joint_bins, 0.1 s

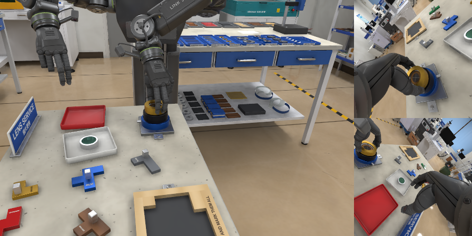R joints 114 54 -115 107 -95 46 -153, 552 -182 147, 0 0 -100, 87 50 0, 58, tips 13 4 105, 20 74 106, 5 75 105, -8 34 55, -18 33 50. L joints 113 12 -126 102 71 -72 123, 534 49 68, 0 0 -100, -88 -48 0, 52, tips 14 -7 105, 21 -71 106, 5 -71 105, -8 -36 47, -19 -35 43. Torso joints 655. Base. Camera 1191 106 381, -88 0 -47, -1 100 3

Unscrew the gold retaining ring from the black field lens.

128 128 128 128 128 128 128 184 128 128 128 128 128 128 128 128 128 128 128 128 128 128 128 130 123 125 124 136 128 133 120 127 138 129 129 123 128 128 123 129 128 128 128 128 128 128 128 128 128 128
